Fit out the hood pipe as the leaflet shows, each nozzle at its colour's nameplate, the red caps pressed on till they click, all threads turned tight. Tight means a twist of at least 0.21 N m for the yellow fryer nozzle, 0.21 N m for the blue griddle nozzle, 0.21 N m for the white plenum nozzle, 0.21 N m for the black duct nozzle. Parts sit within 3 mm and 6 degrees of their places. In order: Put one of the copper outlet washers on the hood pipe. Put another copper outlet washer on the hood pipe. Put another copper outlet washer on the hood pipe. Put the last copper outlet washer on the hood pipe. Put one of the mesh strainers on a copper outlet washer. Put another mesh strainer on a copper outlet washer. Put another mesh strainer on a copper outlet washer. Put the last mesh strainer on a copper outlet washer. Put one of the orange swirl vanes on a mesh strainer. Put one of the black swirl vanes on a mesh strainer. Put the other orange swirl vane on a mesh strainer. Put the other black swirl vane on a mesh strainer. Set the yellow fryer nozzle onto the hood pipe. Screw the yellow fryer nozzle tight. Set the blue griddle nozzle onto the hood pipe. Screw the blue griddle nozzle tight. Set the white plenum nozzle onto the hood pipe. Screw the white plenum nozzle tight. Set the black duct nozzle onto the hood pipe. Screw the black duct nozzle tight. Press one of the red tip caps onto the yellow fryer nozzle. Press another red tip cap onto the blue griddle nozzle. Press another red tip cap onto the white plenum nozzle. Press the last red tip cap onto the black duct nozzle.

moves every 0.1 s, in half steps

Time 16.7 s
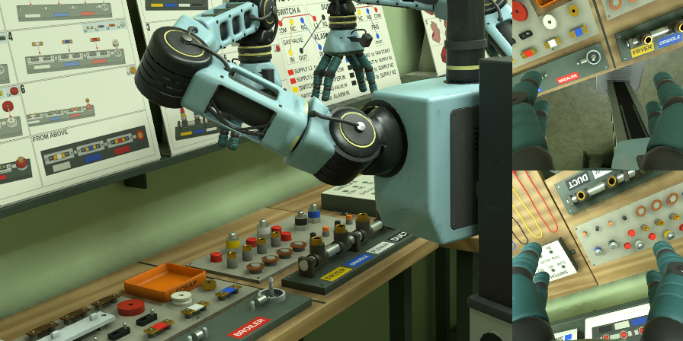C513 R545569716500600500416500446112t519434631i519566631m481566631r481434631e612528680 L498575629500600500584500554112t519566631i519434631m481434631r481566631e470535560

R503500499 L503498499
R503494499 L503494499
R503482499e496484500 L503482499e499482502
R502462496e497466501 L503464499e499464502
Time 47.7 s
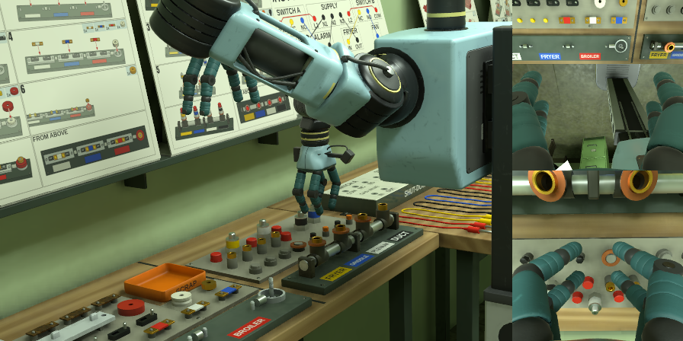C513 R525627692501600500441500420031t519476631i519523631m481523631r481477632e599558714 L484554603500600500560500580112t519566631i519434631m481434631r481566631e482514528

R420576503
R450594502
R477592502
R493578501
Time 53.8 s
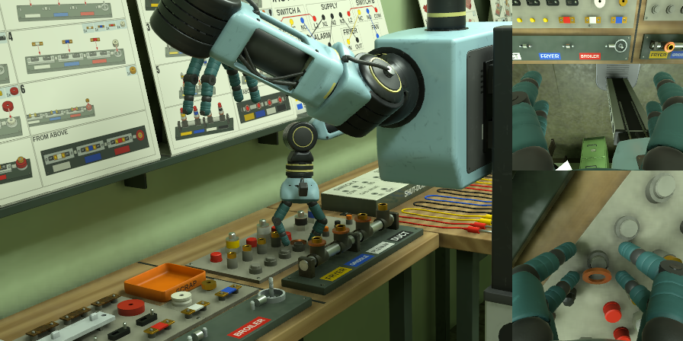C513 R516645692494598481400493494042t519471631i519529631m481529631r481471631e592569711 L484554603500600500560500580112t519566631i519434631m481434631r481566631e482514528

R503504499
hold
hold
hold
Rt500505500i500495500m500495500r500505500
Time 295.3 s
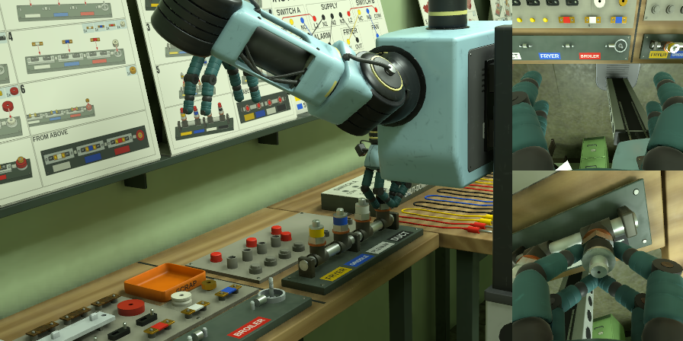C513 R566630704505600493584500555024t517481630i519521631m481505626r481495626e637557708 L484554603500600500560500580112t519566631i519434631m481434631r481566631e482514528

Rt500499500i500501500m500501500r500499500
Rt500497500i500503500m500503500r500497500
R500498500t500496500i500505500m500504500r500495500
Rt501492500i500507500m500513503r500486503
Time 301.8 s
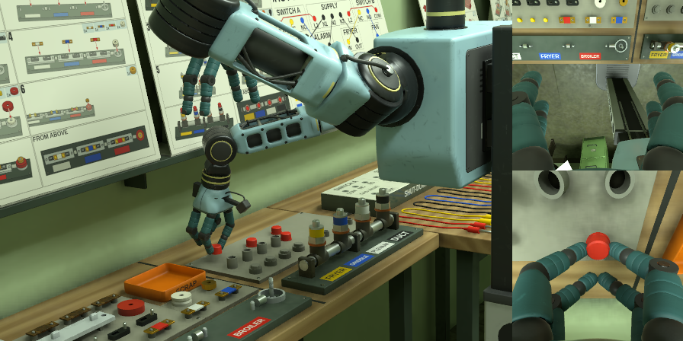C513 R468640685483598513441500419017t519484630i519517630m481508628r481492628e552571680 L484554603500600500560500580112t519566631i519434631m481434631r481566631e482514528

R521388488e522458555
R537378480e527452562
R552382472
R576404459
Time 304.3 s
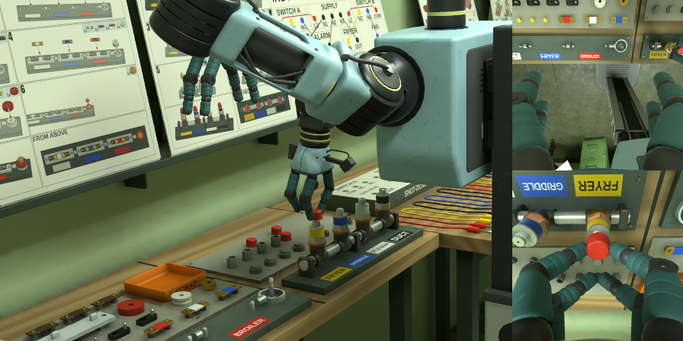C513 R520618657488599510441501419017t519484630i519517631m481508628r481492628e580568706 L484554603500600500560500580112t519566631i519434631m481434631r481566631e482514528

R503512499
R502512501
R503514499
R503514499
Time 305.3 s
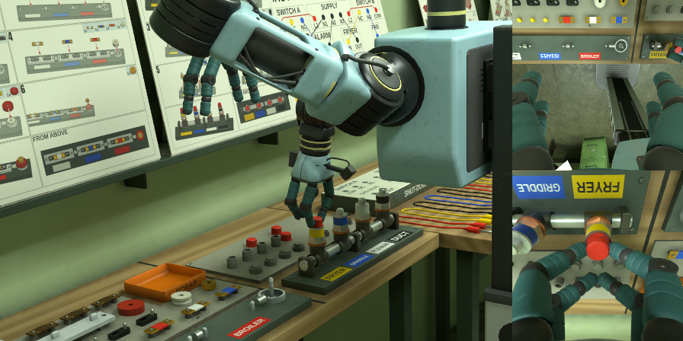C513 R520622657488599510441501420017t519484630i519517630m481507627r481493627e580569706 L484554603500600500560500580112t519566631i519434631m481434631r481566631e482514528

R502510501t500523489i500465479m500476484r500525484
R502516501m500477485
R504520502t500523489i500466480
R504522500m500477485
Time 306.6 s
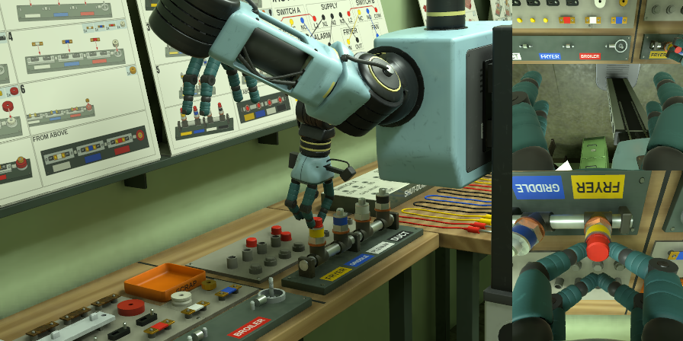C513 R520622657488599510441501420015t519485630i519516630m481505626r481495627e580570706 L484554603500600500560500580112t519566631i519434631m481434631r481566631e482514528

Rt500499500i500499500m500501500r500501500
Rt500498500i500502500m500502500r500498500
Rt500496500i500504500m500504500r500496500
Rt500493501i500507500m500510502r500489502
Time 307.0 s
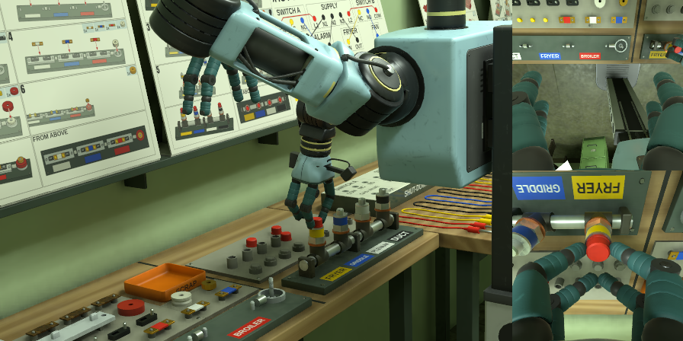C513 R520622657488599510441501420022t519481630i519520630m481509627r481492627e580570706 L484554603500600500560500580112t519566631i519434631m481434631r481566631e482514528

R501496503t500493501i500508500m500513503r500486503
R496476507t500496501i500504500m500512503r500487503
R489456519499500502500m500509502r500491502
R471452546497500501500r500494501
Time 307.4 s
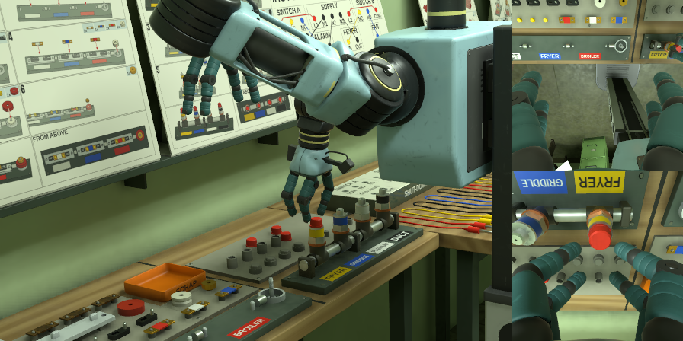C513 R519619658487599510441501419033t519476631i519525631m481521630r481479630e580568706 L484554603500600500560500580112t519566631i519434631m481434631r481566631e482514528

R453462577i500500501m500504501
R440476600t500499500
R433488610
R429494612500500500500e492478503
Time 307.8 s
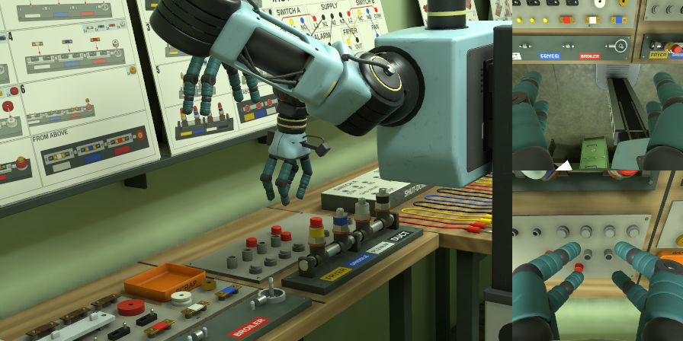C513 R508614676488599509441500419034t519475631i519525631m481525631r481476631e582564708 L484554603500600500560500580112t519566631i519434631m481434631r481566631e482514528

R429500612500500500500
R430512611500500500500
R432528607
R439552597
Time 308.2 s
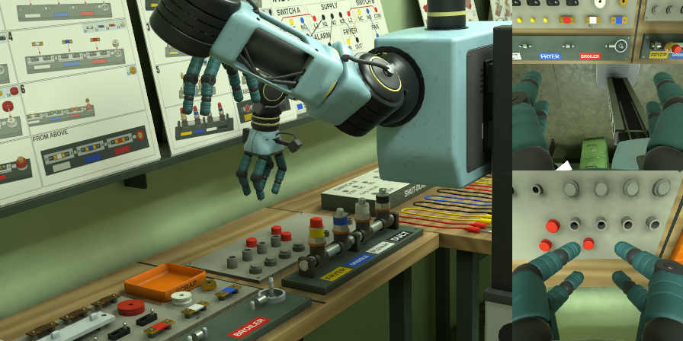C513 R496617695489599508441500419034t519475631i519525631m481525631r481476631e578562707 L484554603500600500560500580112t519566631i519434631m481434631r481566631e482514528

R446576583502500501500
R456596563
R467606544
R480596528
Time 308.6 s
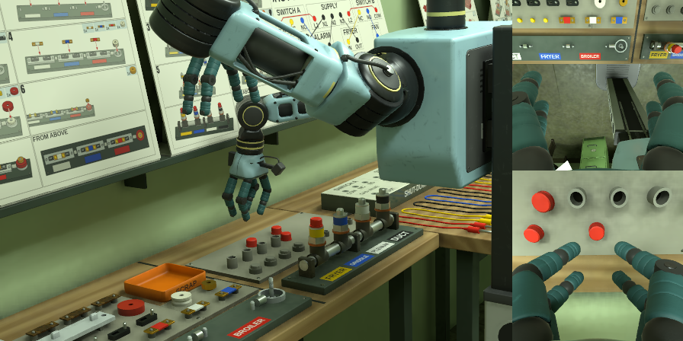C513 R488633706490599507441500420034t519475631i519525631m481525631r481476631e571567701 L484554603500600500560500580112t519566631i519434631m481434631r481566631e482514528

R488578514
R495550506
hold
hold
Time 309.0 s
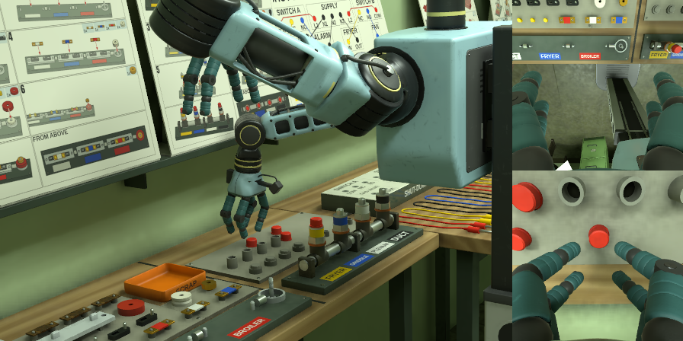C513 R487641707489599508441500419034t519475631i519525631m481525631r481476631e568571698 L484554603500600500560500580112t519566631i519434631m481434631r481566631e482514528

hold
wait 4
R501500498
hold
hold
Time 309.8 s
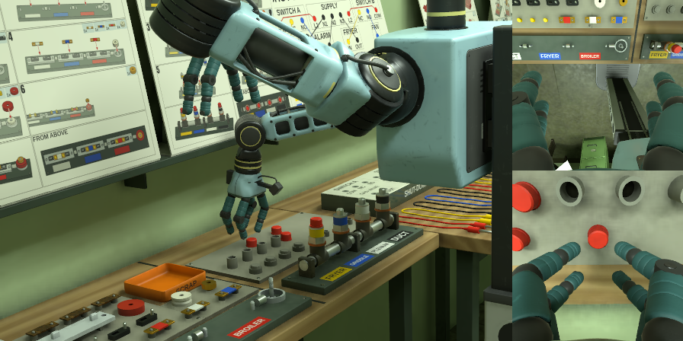C513 R486641707489599508441500419034t519475631i519525631m481525631r481476631e568571697 L484554603500600500560500580112t519566631i519434631m481434631r481566631e482514528

hold
R503508499
R503520499
R503526499
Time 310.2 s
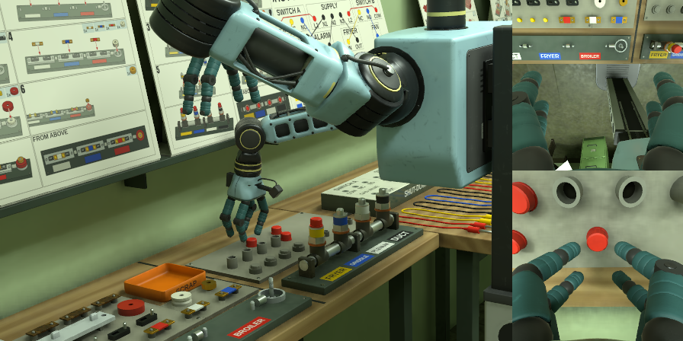C513 R486644707489599508441500419034t519475631i519525631m481525631r481476631e567572697 L484554603500600500560500580112t519566631i519434631m481434631r481566631e482514528

R503526499
R503516499
R503508499
hold
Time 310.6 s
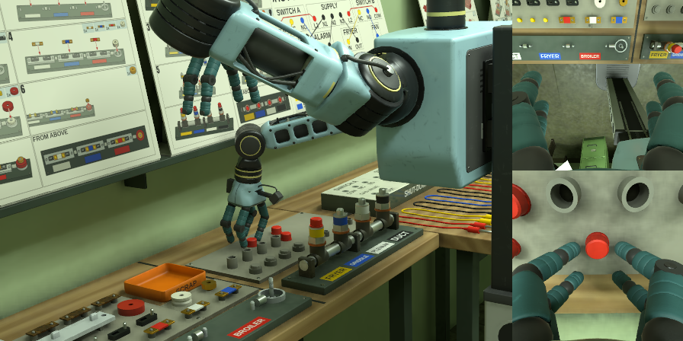C513 R486647707489599508441500419034t519475631i519525631m481525631r481476631e567573696 L484554603500600500560500580112t519566631i519434631m481434631r481566631e482514528

hold
hold
Rt500510500i500494499m500490500r500509500
hold
Rt500505500i500494500m500495500r500504500
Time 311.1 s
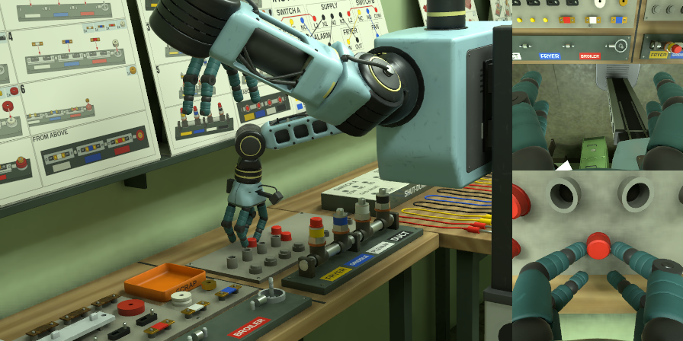C513 R486647707489599508441500419022t519483631i519521631m481517631r481482631e567573696 L484554603500600500560500580112t519566631i519434631m481434631r481566631e482514528

Rt500503500i500495500m500497500r500504500
Ri500499500r500501500
Rt500506498i500495498m500494498r500506498
Rt500508497i500491497m500491497r500508497
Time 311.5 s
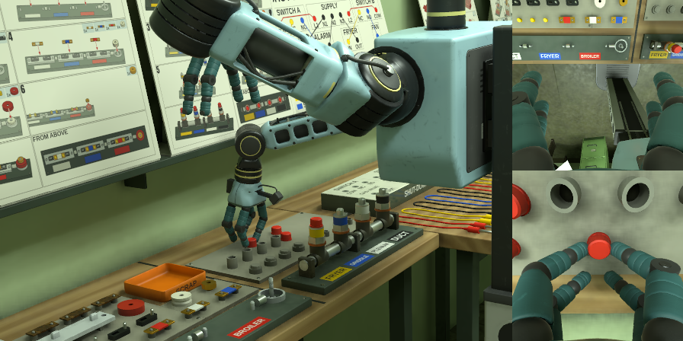C513 R486647707489599508441500419019t519485631i519520631m481514630r481486630e567573696 L484554603500600500560500580112t519566631i519434631m481434631r481566631e482514528

hold
Ri500490497m500494498r500506498
hold
Rr500502500
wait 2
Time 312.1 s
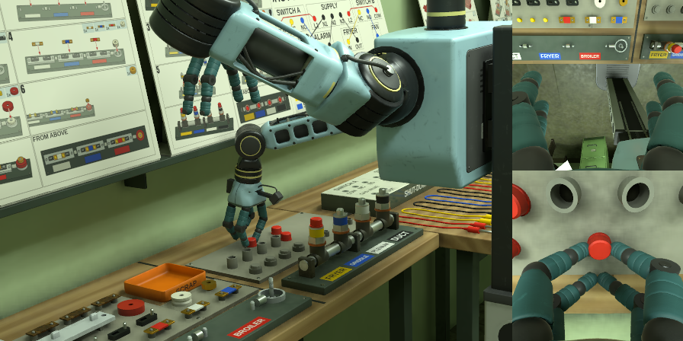C513 R486647707489599508441500419018t519485630i519519631m481507628r481492628e567573696 L484554603500600500560500580112t519566631i519434631m481434631r481566631e482514528

R504472500
R505444498e508472520
R509410495
R516388490
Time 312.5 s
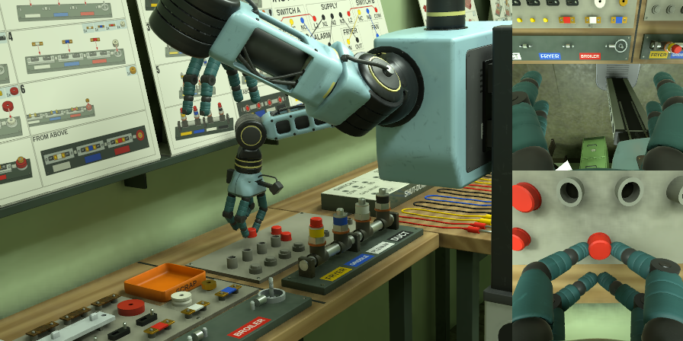C513 R487639707489599509441500419018t519485630i519519631m481507628r481492628e569570699 L484554603500600500560500580112t519566631i519434631m481434631r481566631e482514528

R528378483
R542380474
R565402458498500499500
R585428444
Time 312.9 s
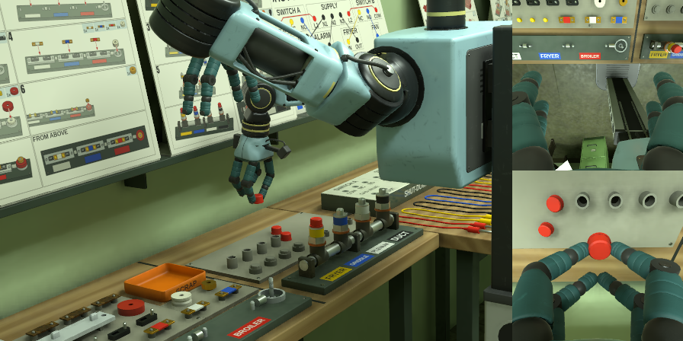C513 R493619702488599509441500419018t519485630i519519631m481507628r481492628e576563706 L484554603500600500560500580112t519566631i519434631m481434631r481566631e482514528

R604460433e574488536
R611482428
R615494425
R616500423
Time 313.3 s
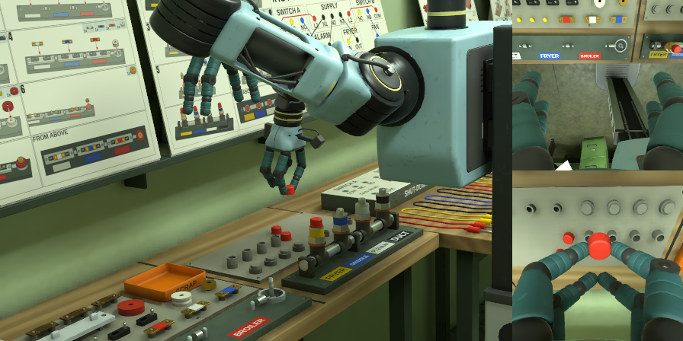C513 R511614690487599509441500419018t519485630i519519631m481507628r481492628e590562712 L484554603500600500560500580112t519566631i519434631m481434631r481566631e482514528

R613502424
R609506428
R589514441
R567520455
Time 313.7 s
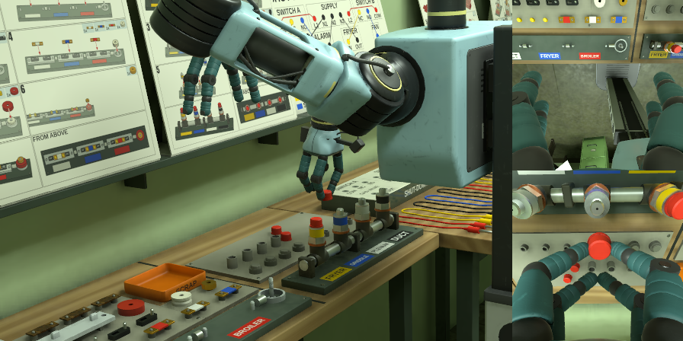C513 R529615678487599509441500419018t519485630i519519631m481507628r481492628e601563714 L484554603500600500560500580112t519566631i519434631m481434631r481566631e482514528

R540516473
hold
Rt500505499
hold
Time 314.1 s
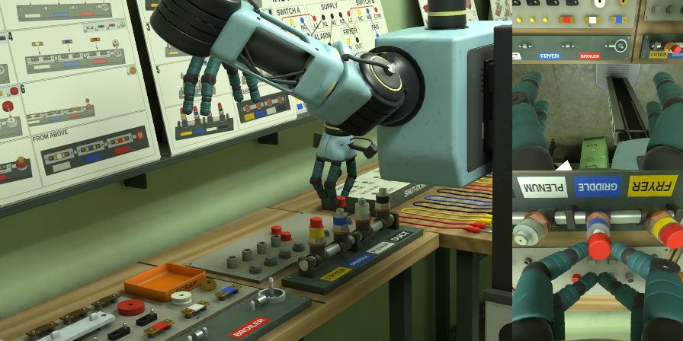C513 R534617675488599508441500419018t519485631i519519631m481507628r481492628e603564714 L484554603500600500560500580112t519566631i519434631m481434631r481566631e482514528

hold
Rm500501500r500499500
R503502499t500504499i500492498m500502501r500498501
R502504501t500503499i500493498r500497501
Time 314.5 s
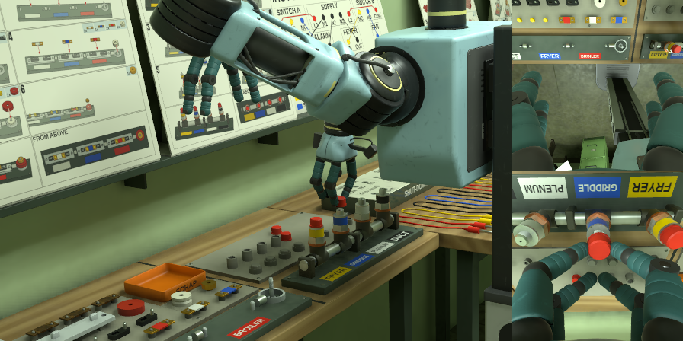C513 R534617675489599508441500419018t519485631i519519631m481508628r481491629e603564714 L484554603500600500560500580112t519566631i519434631m481434631r481566631e482514528

R502508501i500494498m500502501r500497501
R502510501t500503499m500502501
R503512499m500502501
R503514499m500501500
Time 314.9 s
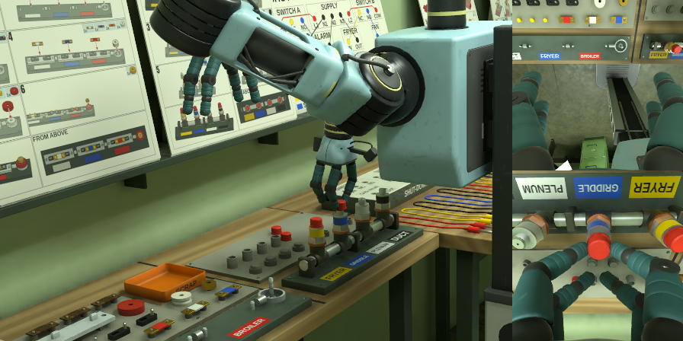C513 R534619675489599508441500419018t519485631i519519631m481510629r481489629e603564713 L484554603500600500560500580112t519566631i519434631m481434631r481566631e482514528

R501514498t500504499i500493498
R501514498m500499500r500501500
R501512498
R503510499
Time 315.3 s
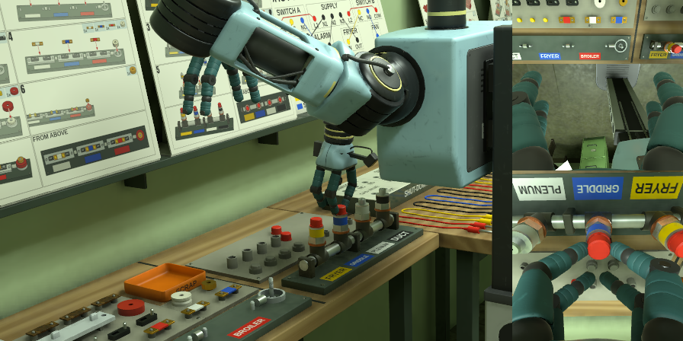C513 R534621675489599508441500419018t519485631i519519631m481510629r481490629e603565713 L484554603500600500560500580112t519566631i519434631m481434631r481566631e482514528

hold
Ri500494498m500501500r500499500
Rt500503499i500495498r500498500
Rm500502500
hold
Rt500506498i500490497m500496499r500504499
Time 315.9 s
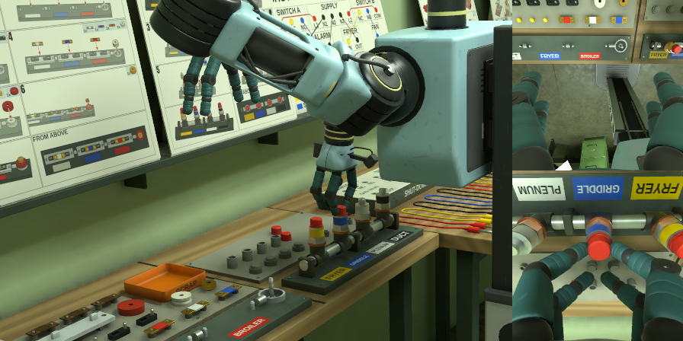C513 R534622675489599508441500419018t519485631i519519630m481511629r481488629e604566713 L484554603500600500560500580112t519566631i519434631m481434631r481566631e482514528

R503504499t500513494i500479491m500485492r500515493
R503506499t500521489i500467483m500474484r500526485
R501510498t500523488i500464480m500475483r500525484
R501514498i500464479
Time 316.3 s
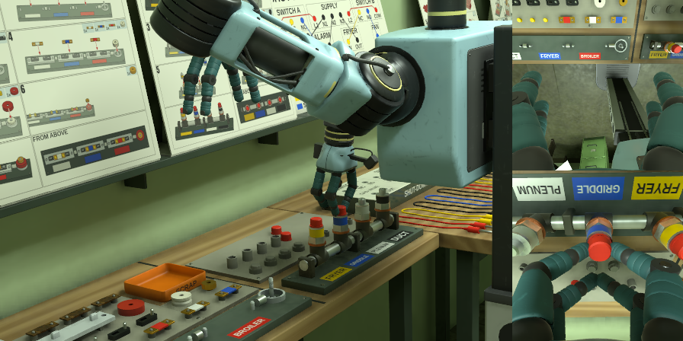C513 R534622675489599508441500419015t519487630i519518630m481505627r481494627e604566713 L484554603500600500560500580112t519566631i519434631m481434631r481566631e482514528

R501518498
R503522499
Ri500465480
R503516499t500523488i500466481
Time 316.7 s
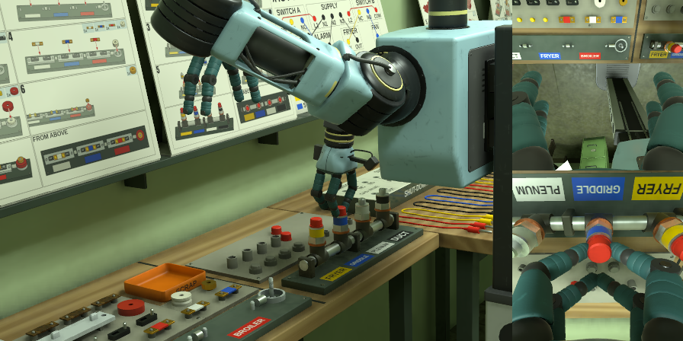C513 R534623675489599508441500419015t518487629i519518630m481504627r481494627e604566713 L484554603500600500560500580112t519566631i519434631m481434631r481566631e482514528

R503506499e497496501
R503496499
R503494499
hold
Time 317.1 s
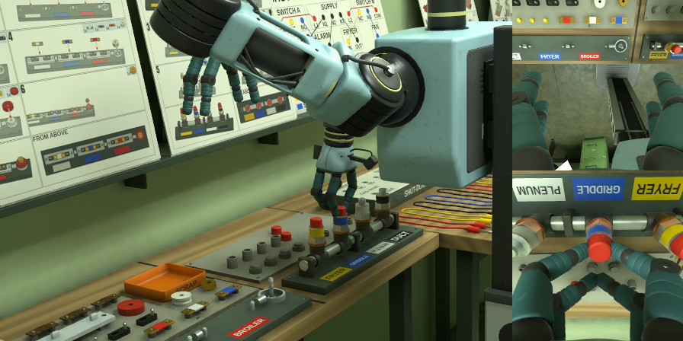C513 R534623675489599508441500419015t518487629i519518630m481504627r481494627e603565713 L484554603500600500560500580112t519566631i519434631m481434631r481566631e482514528

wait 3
Rt500517492i500472487m500482489r500518489
Rt500506498i500490497m500494497r500506497
R501498498t500499500i500501500m500501500r500499500
R501498498t500497500i500503500m500503500r500497500
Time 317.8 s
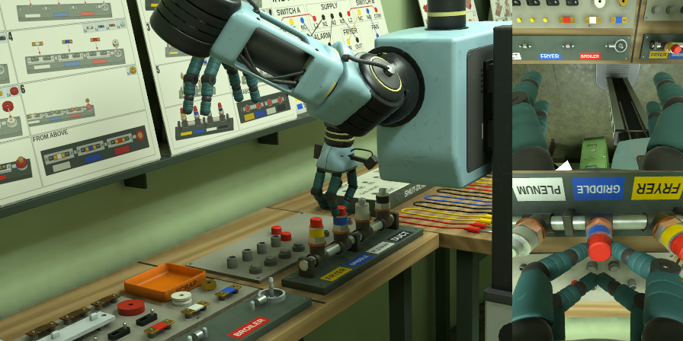C513 R534622675488599508441500419018t518485630i519519630m481506627r481493627e604565713 L484554603500600500560500580112t519566631i519434631m481434631r481566631e482514528

Rt500496500i500505500m500505500r500495500
R500494500t500491500i500508500m500513502r500488502
R496476507t500491501i500506500m500514503r500487503
R491456518500498500500t500495501i500501500m500512503r500488503
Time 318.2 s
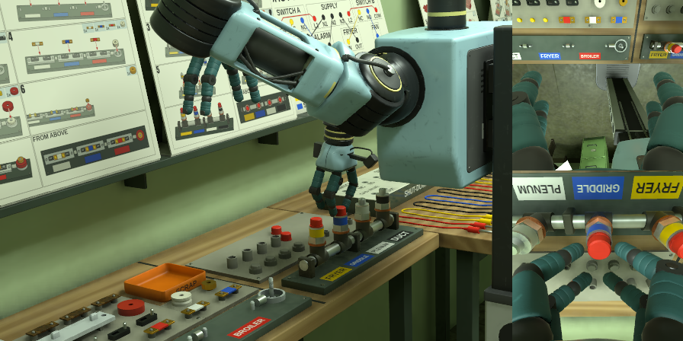C513 R533621676489599508441500419033t518477630i519526631m481516629r481483629e603565713 L484554603500600500560500580112t519566631i519434631m481434631r481566631e482514528

R481454533500490504500m500508502
R469462549502480510500r500495501
R463476562505468513500m500503501
R457486570505462516500
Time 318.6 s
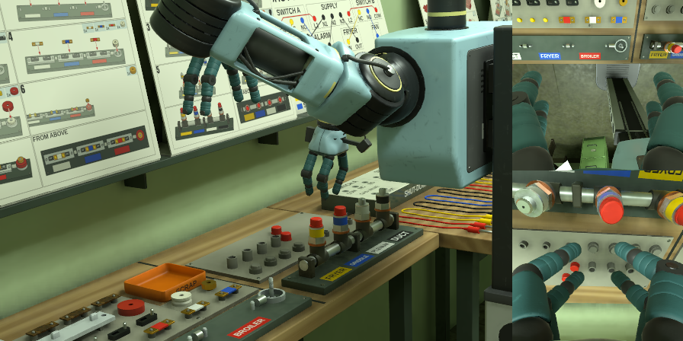C513 R529614683484598507450498414033t518476631i519525631m481524631r481476631e605561714 L484554603500600500560500580112t519566631i519434631m481434631r481566631e482514528

R454496576506458519500
R452502579508458520500
R455514574510458520500
R457526566511460519500
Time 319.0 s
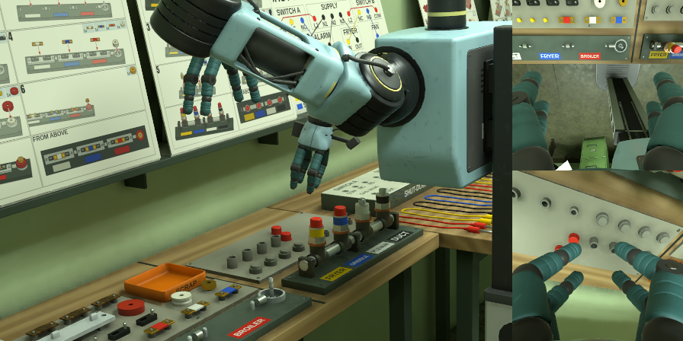C513 R521614695474596505470497405033t518476631i519525631m481524631r481475631e609560715 L484554603500600500560500580112t519566631i519434631m481434631r481566631e482514528

R453550564508470515500
R450574565
R449594558e458530490
R454602549503498504500
